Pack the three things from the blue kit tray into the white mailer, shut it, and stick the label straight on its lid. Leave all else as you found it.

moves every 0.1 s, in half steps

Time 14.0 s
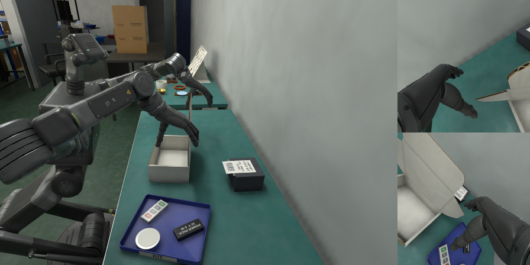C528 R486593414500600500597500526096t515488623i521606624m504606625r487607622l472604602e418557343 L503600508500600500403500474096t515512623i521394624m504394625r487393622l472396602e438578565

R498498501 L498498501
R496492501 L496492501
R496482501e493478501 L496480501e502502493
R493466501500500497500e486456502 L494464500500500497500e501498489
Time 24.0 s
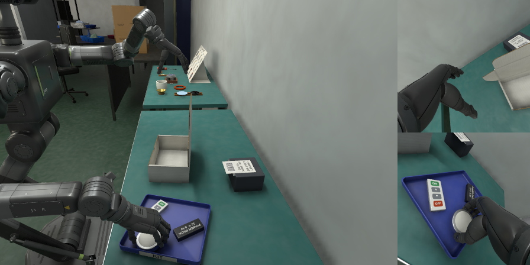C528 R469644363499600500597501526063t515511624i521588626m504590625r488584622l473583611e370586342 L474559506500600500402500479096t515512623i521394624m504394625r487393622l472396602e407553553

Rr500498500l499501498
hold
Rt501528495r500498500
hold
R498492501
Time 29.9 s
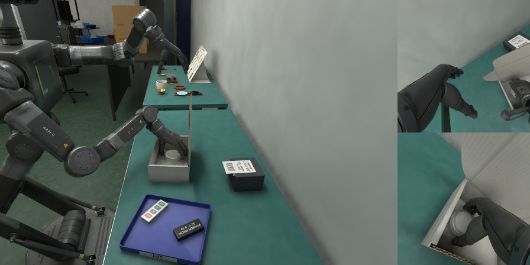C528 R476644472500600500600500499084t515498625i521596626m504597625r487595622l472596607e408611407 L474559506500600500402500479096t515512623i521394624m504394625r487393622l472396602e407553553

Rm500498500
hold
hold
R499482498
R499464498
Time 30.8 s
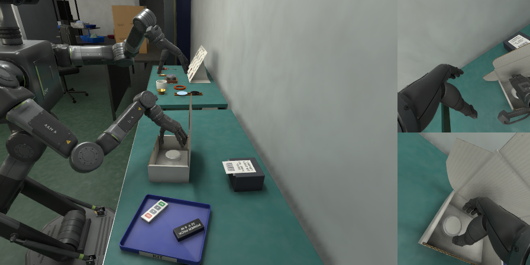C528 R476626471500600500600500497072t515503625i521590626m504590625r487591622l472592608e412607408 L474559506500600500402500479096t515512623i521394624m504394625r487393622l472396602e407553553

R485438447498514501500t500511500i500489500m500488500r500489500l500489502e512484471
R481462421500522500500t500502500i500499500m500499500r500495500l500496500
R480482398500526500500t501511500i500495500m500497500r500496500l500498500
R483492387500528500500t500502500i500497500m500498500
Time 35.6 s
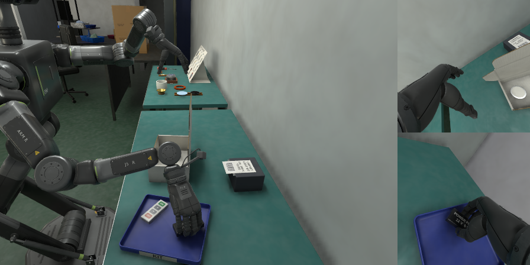C528 R499638373500600499551500414033t516523624i520571625m504570625r487569622l472567609e408599378 L474559506500600500402500479096t515512623i521394624m504394625r487393622l472396602e407553553

R472428543500480500500
R459434562500470500500
R451442578500464500500
R447452589501460502500e481506482
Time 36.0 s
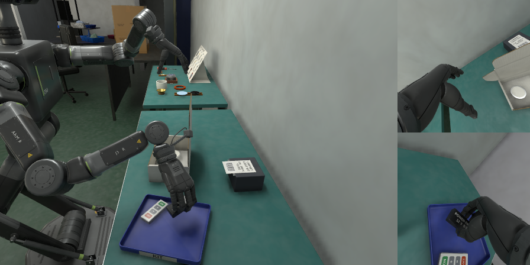C528 R493627382501600499564499423033t515523624i520571625m504571625r487566621l472567609e405600374 L474559506500600500402500479096t515512623i521394624m504394625r487393622l472396602e407553553

R445460598501458502500
R446470603501458502500i500483495m500490497
R450478610501458502500
R456484613501458502500
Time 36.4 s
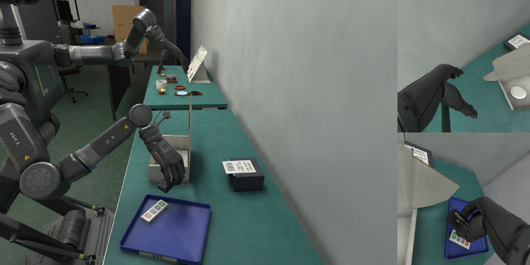C528 R482619404500600500585500447033t515523624i520571625m504571625r487566621l472567609e402602373 L474559506500600500402500479096t515512623i521394624m504394625r487393622l472396602e407553553

R463490615501458502500
R472494617500460500500
R482498616500460500500e523506541
R492500616500460500500e527502546
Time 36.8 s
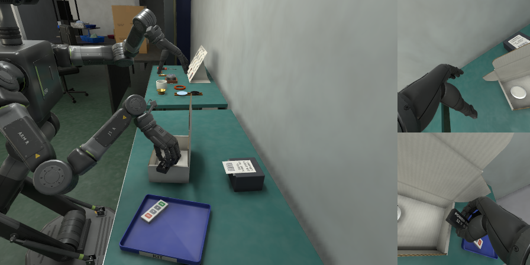C528 R476619428500600500596500474033t515523624i520571625m504571625r487566621l472567609e405605381 L474559506500600500402500479096t515512623i521394624m504394625r487393622l472396602e407553553

R501500611501462502500e528498550
R508500594503468500500
R508500570502476499500
R506500540502486499500
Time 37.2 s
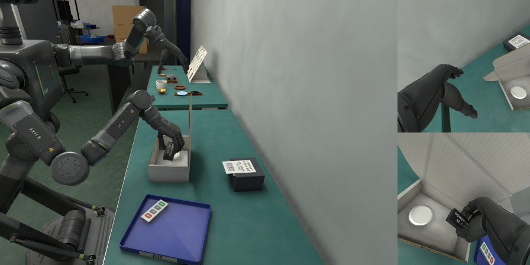C528 R477619445500600500600500495033t515523624i520571625m504571625r487566621l472567609e410605390 L474559506500600500402500479096t515512623i521394624m504394625r487393622l472396602e407553553

R502498517500494500500
hold
hold
hold
hold
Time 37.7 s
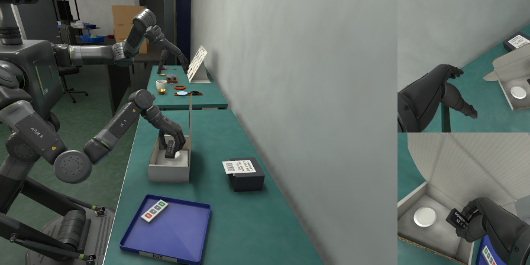C528 R478620449500600500600500499033t515523624i520571625m504571625r487566621l472567609e411604391 L474559506500600500402500479096t515512623i521394624m504394625r487393622l472396602e407553553

hold
hold
R499498498
hold
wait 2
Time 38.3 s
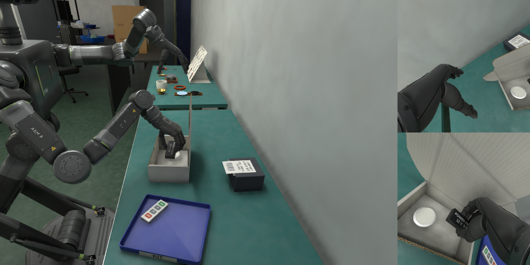C528 R478620449500600500600500499033t515523624i520571625m504571625r487566621l472567609e410604391 L474559506500600500402500479096t515512623i521394624m504394625r487393622l472396602e407553553

R498514501
R497536503
R497568503
R498586501
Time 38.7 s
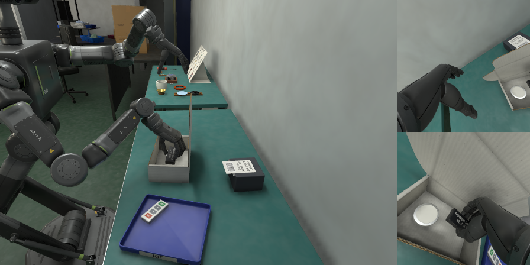C528 R478629449499600500600501499033t515523624i520571625m504571625r487566621l472567609e408607391 L474559506500600500402500479096t515512623i521394624m504394625r487393622l472396602e407553553

R498588501500500497500
R498574501
R498550501
R498528501500500500500t500521494i501487497m500493498r500499500
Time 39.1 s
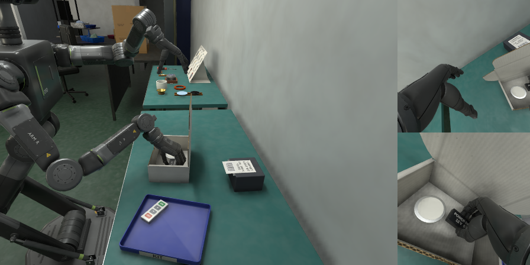C528 R478642449501600500600499499033t516523624i520571625m504570625r487566620l472567609e402612390 L474559506500600500402500479096t515512623i521394624m504394625r487393622l472396602e407553553

Rt499508498i500496499m500498499r500500501
Rt499500500i500501500m500501500r500501502l500501500
Rt499500500i499502500m500502500r500502502l500502500
R495510497t500499500i499502500m500503500r500504502l500503500
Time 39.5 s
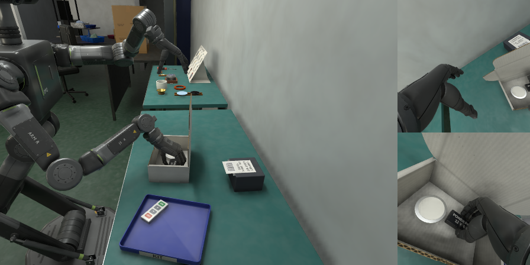C528 R478643449502600499600498499038t515519625i520572625m504572625r488565620l472568609e402612391 L474559506500600500402500479096t515512623i521394624m504394625r487393622l472396602e407553553

Rt500499500i500503500m500503500r500505501l500503500
Rt500495499i500506500m500506500r500509502l500507500
Rt499494500r500512502l500512500
Rt500496500i501503500r500513501
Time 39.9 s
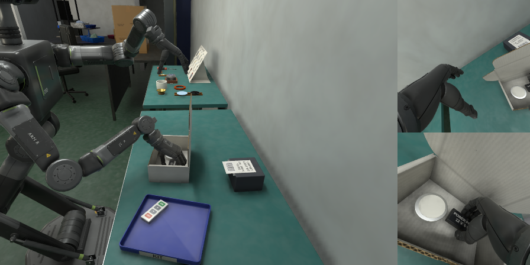C528 R478645449500600500600500499048t515515624i520578625m504578625r488575622l472578610e402612391 L474560506500600500402500479096t515512623i521394624m504394625r487393622l472396602e407553553

Rt500499500r500507500l501506500
Rt500501500r500502500
hold
Rt500501500
hold
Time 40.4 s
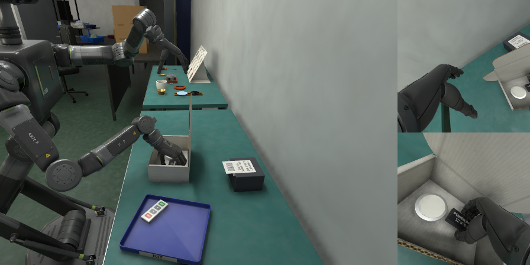C528 R478644449500600500600500499048t515515624i521578625m504578625r488579622l473581610e402612390 L474559506500600500402500479096t515512623i521394624m504394625r487393622l472396602e407553553

hold
R498482501
R497464500
R497436500e523480496
R499416498t500499500i500501500m500501500r500501500l500501500
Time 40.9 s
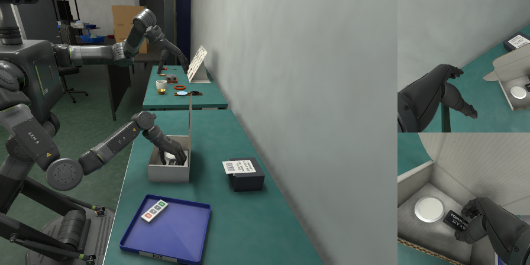C528 R478638449500600500600500499048t515515624i521578625m504578625r488579622l473581610e404610390 L474559506500600500402500479096t515512623i521394624m504394625r487393622l472396602e407553553

R495404491500502500500
R490408477500506500500
R483430451500514500500
R477458425500520500500
